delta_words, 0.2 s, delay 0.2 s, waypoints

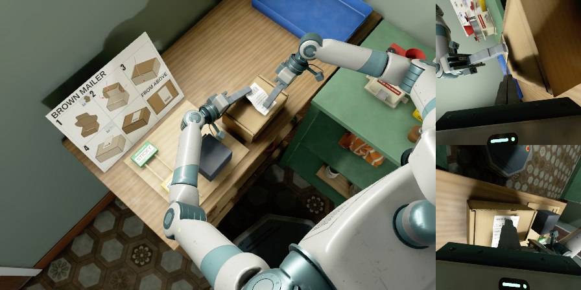R 189 1123 594, -43 83 -35, -48 -54 -69, 0. L 116 1107 639, 73 26 63, -33 95 -1, 0. Base. Camera 2069, 1 93 36, 100 -1 0

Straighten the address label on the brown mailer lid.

R down 5 near 1 tipaway 0 open 1 L left 6 up 3 away 6 tipaway 0 open 9 B500500500
